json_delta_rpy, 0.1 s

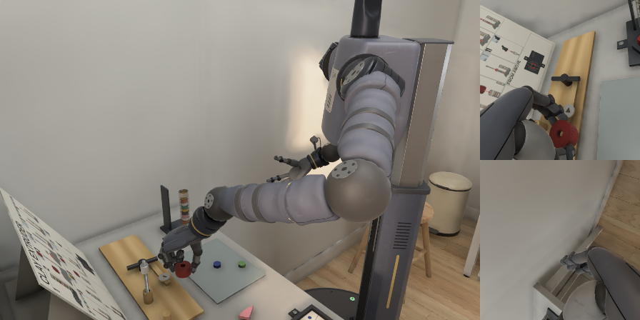R 272 -201 96, 94 32 11, 20 -25 -95, 96, tips 15 -12 123, 21 106 124, 4 106 125, -13 107 122, -28 104 102. L 482 336 71, 0 0 -100, -99 16 0, 31, tips 15 -24 124, 23 -69 125, 6 -71 125, -9 -40 60, -21 -39 54. Base. Camera 279 1027 638, 9 -92 -38, -100 -10 0

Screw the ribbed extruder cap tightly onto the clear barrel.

{"left": {"position": {"x": -2.5, "y": -19.9, "z": 12.4}, "rotation": {"roll": 0.0, "pitch": 0.0, "yaw": 2.5}, "grip": 0.17, "thumb": {"thumb_x": 0.0, "thumb_y": -2.0, "thumb_z": -1.0}, "middle": {"middle_x": 0.0, "middle_y": 1.3, "middle_z": -0.4}}}
